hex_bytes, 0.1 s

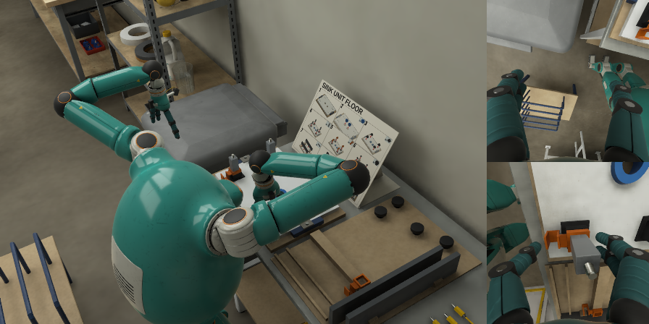R -23 1215 1181, 7 100 3, 87 -7 48, 83, tips 0 -51 146, 12 50 147, -12 50 147. L -388 1082 1540, 0 100 0, 63 0 -78, 126, tips 0 75 145, 12 -74 147, -12 -74 147. Base. Camera 2158, -6 64 77, 100 9 0

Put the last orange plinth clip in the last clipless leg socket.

7AD82371A800800800554800800800800800800800800800800800800800800800000800800800800800800800800800800800800
